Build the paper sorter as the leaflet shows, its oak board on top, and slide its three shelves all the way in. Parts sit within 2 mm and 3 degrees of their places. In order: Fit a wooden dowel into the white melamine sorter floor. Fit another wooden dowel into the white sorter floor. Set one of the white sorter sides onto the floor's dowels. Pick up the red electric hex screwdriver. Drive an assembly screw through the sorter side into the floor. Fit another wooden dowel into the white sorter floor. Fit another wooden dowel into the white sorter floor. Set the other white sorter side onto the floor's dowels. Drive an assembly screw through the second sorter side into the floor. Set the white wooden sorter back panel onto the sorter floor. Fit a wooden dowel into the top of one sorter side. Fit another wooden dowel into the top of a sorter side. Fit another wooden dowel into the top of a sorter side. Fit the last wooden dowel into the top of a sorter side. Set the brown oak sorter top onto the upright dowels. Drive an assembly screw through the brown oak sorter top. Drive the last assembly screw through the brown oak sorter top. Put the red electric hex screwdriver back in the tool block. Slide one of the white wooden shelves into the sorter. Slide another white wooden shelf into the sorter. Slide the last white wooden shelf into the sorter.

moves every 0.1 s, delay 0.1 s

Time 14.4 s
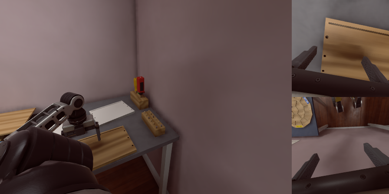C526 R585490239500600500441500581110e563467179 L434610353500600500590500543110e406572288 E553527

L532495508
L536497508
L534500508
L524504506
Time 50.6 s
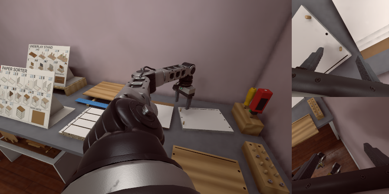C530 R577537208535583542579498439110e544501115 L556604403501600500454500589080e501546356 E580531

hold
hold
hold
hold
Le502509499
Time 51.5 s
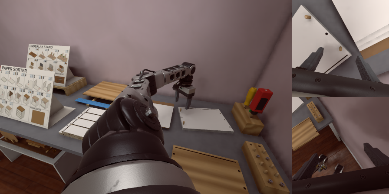C530 R578538208536583543577500436110e544503114 L556604403501600500454500589080e501550355 E580531

Le504512497
Le505512497
Le506513496
hold
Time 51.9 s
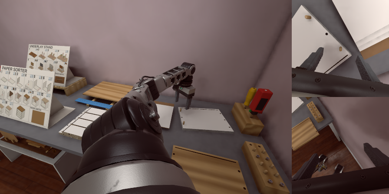C530 R578538208536583543577500436110e544503114 L556604403501600500454500589080e503555354 E580531

hold
hold
L497495501500499498500
L493491501501499496500e484500502
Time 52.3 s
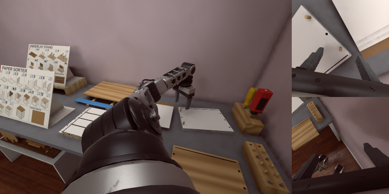C530 R578538208536583543577500436110e544503114 L556604403501600500454500589080e504557353 E580531

R500500500 L487489502502499493500e472499502
L483490502503499492500e466500501
L481489503503499492500e467503498
L479490503502498491500
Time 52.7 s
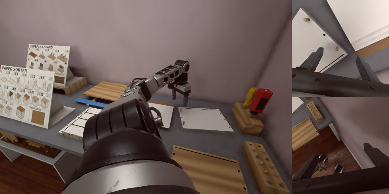C530 R578538208536583543577500436110e544503114 L551600403510599503453502588080e493557354 E579531

L474491504502496491500
L469493505502495491500e473518489
L467493506502494491500
L459494506501491491500
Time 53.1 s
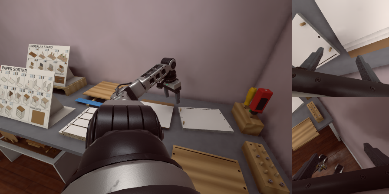C530 R578538208536583543577500436110e544503114 L540596405523597507449506586080e480562351 E580531

L447496507500488492500
L439500507498487495500
L438504506496487498500
L437507504495487501500
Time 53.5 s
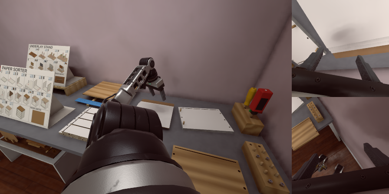C530 R578538208536583543577500436110e544503114 L519594408533594512437512577080e471572343 E580531

L436509502494487503500e479498491
L436509500493487505500e476492492
L436509499493488507500e473486493
L436509498493488508500e476485494
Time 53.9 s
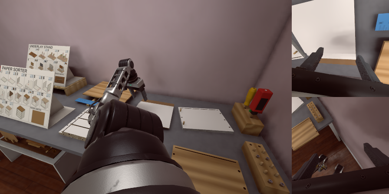C530 R578538208536583543577500436110e544503114 L491597410528596510423516562080e461572339 E580531

L436509496493488508500e481486495
L436508494494488509500
L435508493494488510500
L440509493495489510500
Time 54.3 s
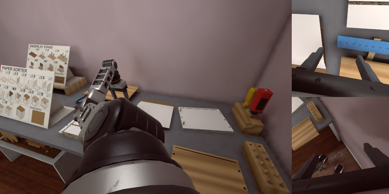C530 R578538208536583543577500436110e544503114 L463600409515599504412511546080e452566337 E580531

L449510493496490509500
L464511494498492507500
L480510495499495505500
L491507497499497503500
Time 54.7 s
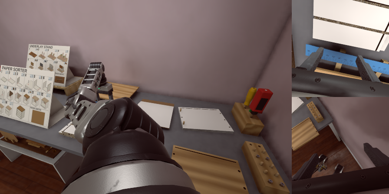C530 R578538208536583543577500436110e544503114 L442604406503600500405503532080e448562335 E580531

hold
L500501500500500501500
hold
hold
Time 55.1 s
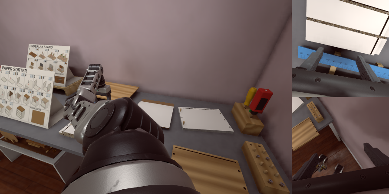C530 R578538208536583543577500436110e544503114 L439606405500600500405500530080e448562335 E580531

L500504501
L500509501
L500514502500501500500
L500517502501501500500
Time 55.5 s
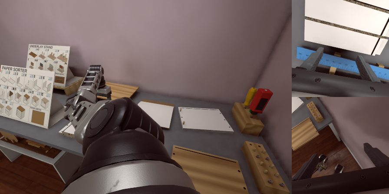C530 R578538208536583543577500436110e544503114 L439608405500600500405500530080e448563335 E580531

L500517501
L500516501
L500513500
L500512500
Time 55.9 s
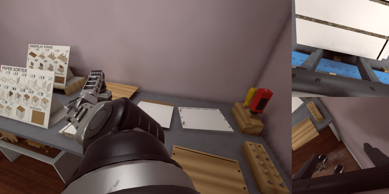C530 R578538208536583543577500436110e544503114 L439615406500600500405500531080e449565335 E580531

L499509498
L498504495
L496501487
L493501478
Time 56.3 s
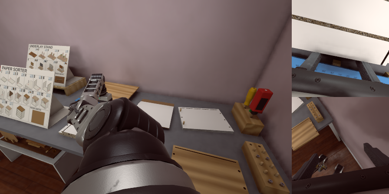C530 R578538208536583543577500436110e544503114 L439618405500600501405500531080e449567334 E580531

L493500478
L495500484
L497498492
L499496496
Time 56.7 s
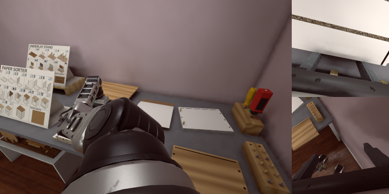C530 R578538208536583543577500436110e544503114 L436618397500600501405499531080e445571326 E580531

L500492500
L500490501
L501491501
L501495500
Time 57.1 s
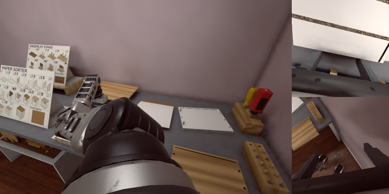C530 R578538208536583543577500436110e544503114 L436616397500600501405500531080e444570325 E580531

L499498498
L498500494e500505496
L496500487
L493501479
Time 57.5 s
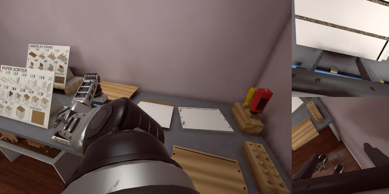C530 R578538208536583543577500436110e544503114 L436614396500600501405499531080e443571324 E580531

L491502474
L492502473
L494501478
L495501485
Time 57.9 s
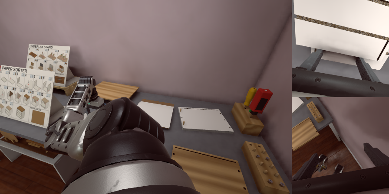C530 R578538208536583543577500436110e544503114 L433615386500600501405499531080e440575315 E580531

L497501492
hold
hold
hold
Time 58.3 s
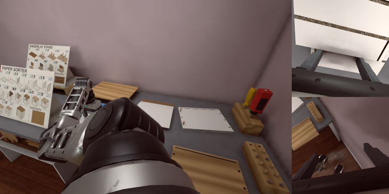C530 R578538208536583543577500436110e544503114 L431615382500600501405500531080e439576311 E580531

R500495500 L500496501
R500488500 L500490501
R500476500 L501482502
R500464500 L501476503
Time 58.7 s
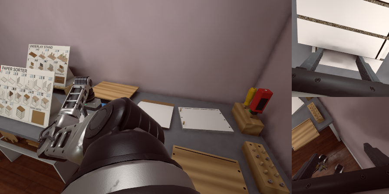C530 R578534208536583543577500436110e544502114 L431612382500600500405500531080e438576312 E580531

R500453500500501500500e502488509 L501470503
R500446500 L501465501
R500444501 L500462500
R499442501e504481518 L500462501e489474505
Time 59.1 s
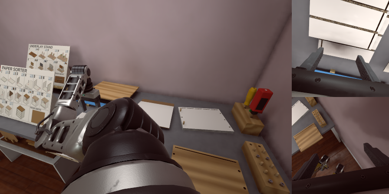C530 R578513208537583543576500435110e544497118 L432598383500600501405499531080e437571315 E580531

R500442500 L500472501e488474502
R500445500 L500483500e492482500
R500451501 L500492500
R500459501
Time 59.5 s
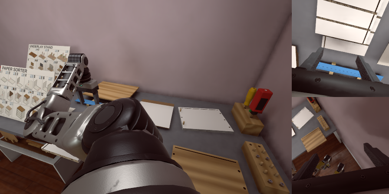C530 R578489208536583543576500435110e545487126 L432588383499600500405499531080e433562316 E579531

R501472500
R500484500
R500493500
hold
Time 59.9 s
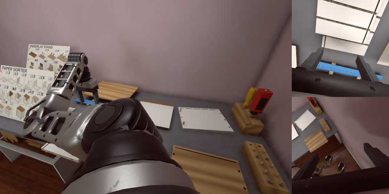C530 R578478208536583543576500435110e545482132 L432587383500600500405499531080e432561316 E580531

hold
hold
B499500502
B498500509
B495500520
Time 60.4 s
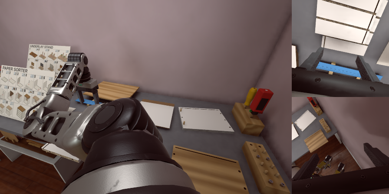C530 R578478208537583543576500435110e544481133 L432587383500600500405499531080e433561317 E579531

B493500531
R499500500500499500500 B490500541
R500500501 L498500499 B488499550
B486499558
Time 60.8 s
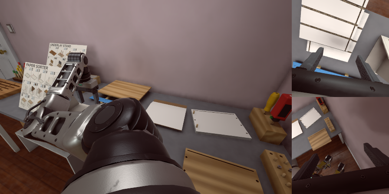C530 R578478208536583543577500436110e544481132 L432587383500600500405499531080e435561318 E579531

B485499565
B483499570
B482499575
L499500500 B481499578
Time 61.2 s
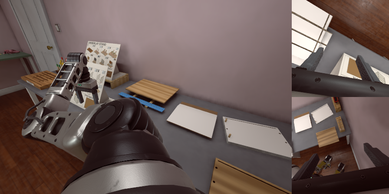C530 R578478208536583543577500436110e543481131 L431587383500600500405500531080e436561318 E579531

B481499580
B481498580
B482498578
B482499575
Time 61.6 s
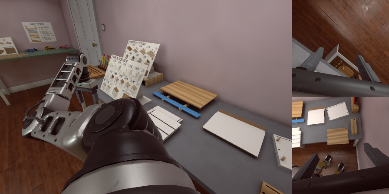C530 R578478208536583543577500436110e543481131 L431587383500600500405500531080e436561318 E580531

B483499572
B484499566
B486499559
L501500500 B488499551
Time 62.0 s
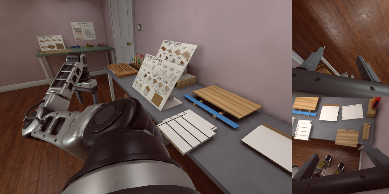C530 R578478208536583543577500436110e544481132 L431587383500600500405500531080e435561318 E580531

B490500543
L501500500 B492500533
L501500500 B494500523
R500500499 B497500512
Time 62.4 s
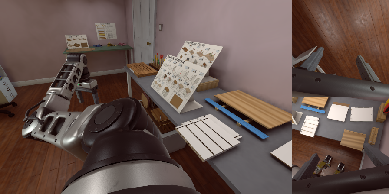C530 R578478208536583543577500436110e545481132 L431588383500600500405500531080e433561317 E580531

L502500500
L502500501
hold
hold
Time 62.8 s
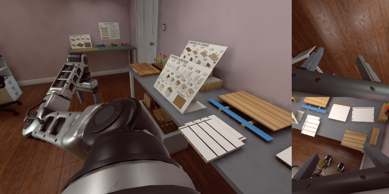C530 R578478208536583543577500436110e545482133 L432588383500600500405500531080e432561316 E579531

hold
hold
L503502501502503502465
L506506503505507505500
L509510505508511507500
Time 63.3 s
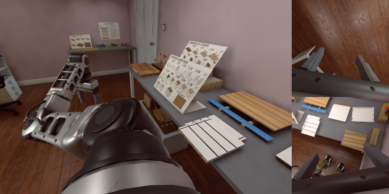C530 R578478208536583543577500436110e545482133 L433588383498600503406497534062e432561316 E580531

L512513508510514509500
L514516511511517510500
L516518513511520510500e504517489
L518517514511521510500e508522490
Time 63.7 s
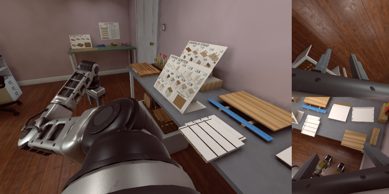C530 R578478208536583543577500436110e545482133 L438594387486597519417478552045e432566311 E580531

L520517514512521510500e511525489
L522517512511522509500e511525488
L524516511510522508500e508520487
L526516509510522507500e511521485
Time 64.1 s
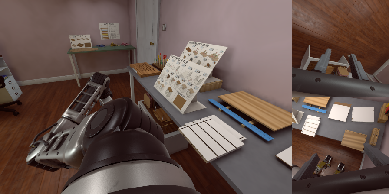C530 R578478208536583543577500436110e545481133 L447602393483590540442458570045e436576306 E580531

L529517506510523506500e511521483
L532517503510523506500e507515481
L534516501510523505500e503510481
L537515497510523504500
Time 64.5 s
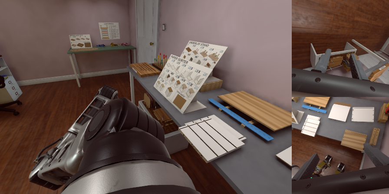C530 R578478208536583543577500436110e545482133 L460609395492581558472442577045e440584299 E580531

L539516494509523503500
L541515490509524502500
L543515486510524501500
L545513482510523500500
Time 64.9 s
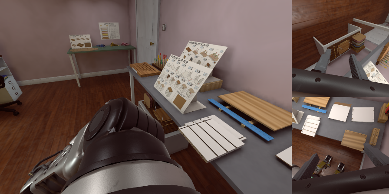C530 R578478208536583543577500436110e545481133 L477615391511572568502431572045e440586291 E580531

L547512479510523499500
L548510475510523497500
L547508471510523496500e496495483
L546505468510522495500
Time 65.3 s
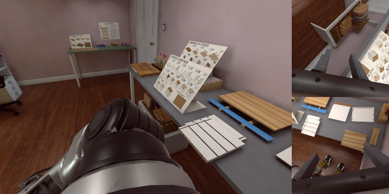C530 R578478208536583543577500436110e545481133 L498620381537561571523421556045e440587282 E580531

L546503467510521494500
L545501465509520493500
L544498463509519491500
L543495462510518490500
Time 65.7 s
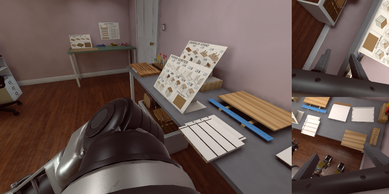C530 R578478208536583543577500436110e545481133 L517621366562546563529411536045e436583278 E580531

L542493462511518489500
L542491462511518487500
L540489462511517485500
L536489468510515485500
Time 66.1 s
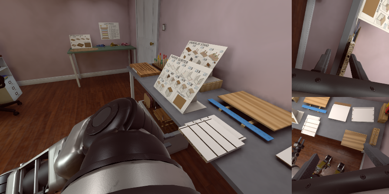C530 R578478208536583543577500436110e545481133 L535618349583523550519403514045e433578285 E580531

L531489476509513486500
L521493487507509490500
L512496495504505493500
L505498499
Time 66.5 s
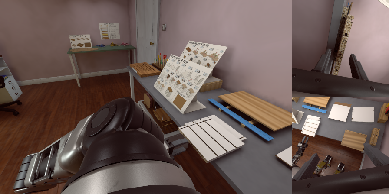C530 R578478208536583543577500436110e545481133 L546614340593502537502400501045e435580295 E580531

L502499499501501499500
hold
hold
L506501503
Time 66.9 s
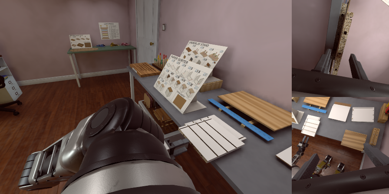C530 R578478208536583543577500436110e545481133 L547614340593500536500400499045e436581297 E580531

L512501505
L515500507499500500500
L517500508
L521499508
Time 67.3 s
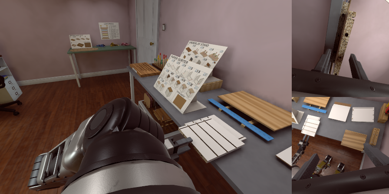C530 R578478208536583543577500436110e545481133 L552614342593500536500400500045e439584298 E580531

L522500508
L517500507
L511500505
L506500502
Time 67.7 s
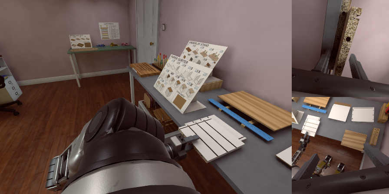C530 R578478208536583543577500436110e545481133 L560614345593500536500400500045e445589300 E580531

hold
L500500500
hold
L500500500500500500460
L500500500500500500460
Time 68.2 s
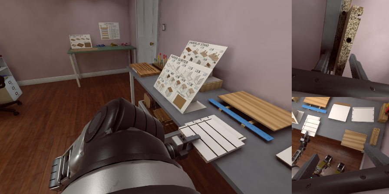C530 R578478208536583543577500436110e545481133 L561614346593500536500400500045e447590300 E580531

L500500500500500500467
hold
R500499501
R502495502 L499498500
R505490504 L499493500
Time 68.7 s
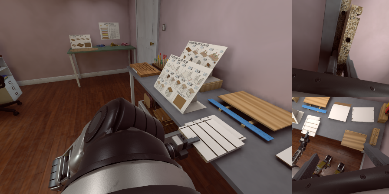C530 R578478208536583543577500436110e545481133 L561613346593500536500400500015e447590300 E580531

R509480508 L500484500
R513470512 L501475500
R515465514 L501467500
R514467513 L500462500
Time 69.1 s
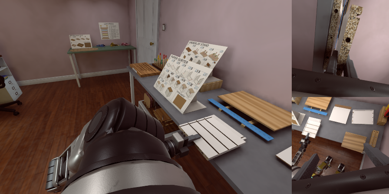C530 R582469211536583543577500436110e546477141 L561608346593502536502400501015e445589299 E580531

R511475509 L500458500
R507485505 L500458500
R503493502 L500467499
L500479499
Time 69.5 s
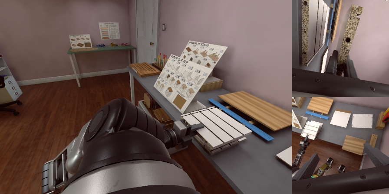C530 R586459215536583543577500436110e546471154 L561592346593502536502400501015e444588297 E580531

L500490500
R500500500
hold
hold
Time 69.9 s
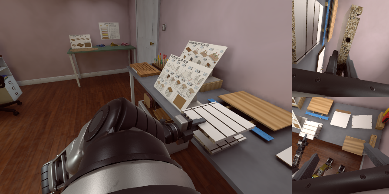C530 R587458215536583543577500436110e546471155 L561586346593501536501400501015e444588297 E580531

B502500496
B507500485
B513500470
L502499499 B520499456
L502499499 B526499444
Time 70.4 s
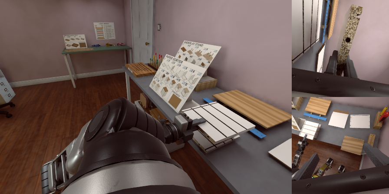C530 R586458215536583543577500436110e546471155 L561587346593501536501400501015e444588297 E580531

R501500498 L502499499 B530498435
B532498430
L500498499501500498500 B533498428
L500498499 B531498431
